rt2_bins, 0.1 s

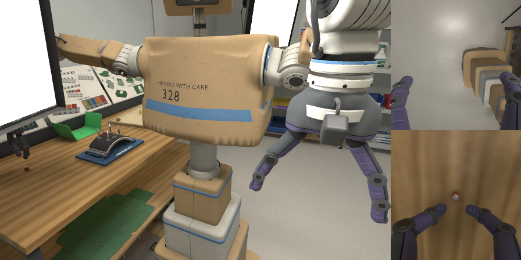R 277 -661 74, -1 0 -100, 0 100 0, 28, tips 0 -22 146, 0 22 146. L 388 331 286, 0 0 -100, 0 -100 0, 126, tips 0 75 146, 0 -74 147. Base. Camera 676 300 485, -83 -41 -38, -44 90 -2

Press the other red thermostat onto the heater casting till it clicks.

0 128 128 118 128 128 128 199 128 128 128 128 128 128 128 128 128 128 128 128 0 128 128 128 128 128 128 128 128 128
